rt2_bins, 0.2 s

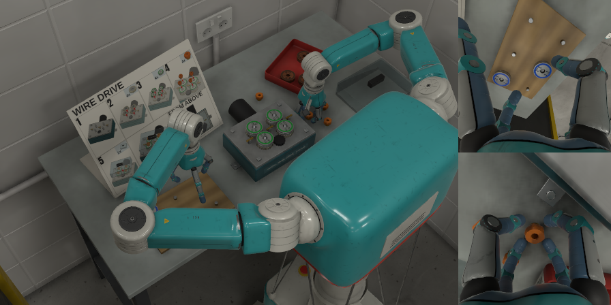R 384 -206 18, 0 0 -100, 97 -24 0, 37, tips 0 -25 123, 25 0 123, 0 25 123, -25 0 123. L 378 272 149, 1 0 -100, -33 -94 0, 60, tips 0 36 123, 90 0 114, 0 -37 123, -96 0 109. Base. Camera -376 769 1453, 46 -38 -80, -66 -75 -1

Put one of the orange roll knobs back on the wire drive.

0 129 128 128 128 128 128 180 128 128 128 128 128 128 128 128 128 128 128 128 128 128 128 128 128 128 135 128 128 128 128 128 128 128 128 128 128 128 128 128 128 128
